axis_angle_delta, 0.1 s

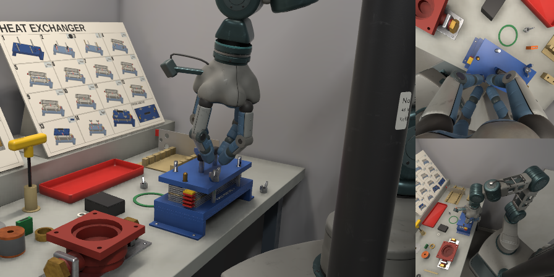R 327 107 137, 15 2 -99, 34 -94 3, 17, tips 0 -18 157, 18 0 158, 0 18 157, -18 0 158. Base. Camera -356 491 369, 85 -45 -26, -46 -89 5

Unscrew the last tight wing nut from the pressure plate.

position: -0.4 0.2 -1.5; rotation: 0.15 -0.05 -0.99 21.5; gripper: 1.7; thumb: 0.0 0.0 0.0; index: 0.0 0.0 0.0; middle: 0.0 0.0 0.0; ring: 0.0 0.0 0.0
base: 0.0 0.0 0.0
